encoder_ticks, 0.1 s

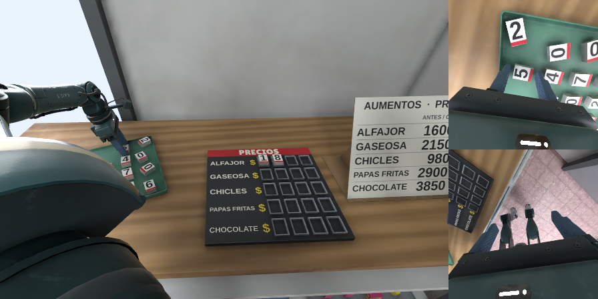R joints 112 38 -91 109 -69 96 -108, 396 -129 273, 0 0 -100, 0 -100 0, 110. L joints 64 91 -90 56 -62 64 -74, 316 701 29, 18 -11 -98, -53 -85 -1, 52. Torso joints 421. Base. Head 40 40. Camera 94 55 508, 59 49 -64, 64 -77 0
3322,2486,1016,3293,1259,3144,821,110,2776,3078,1019,2691,1345,2777,1207,52,421,0,0,2048,2504,2504

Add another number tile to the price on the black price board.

3322,2486,1016,3293,1259,3144,821,110,2770,3074,1014,2686,1353,2769,1203,52,421,0,0,2048,2504,2504
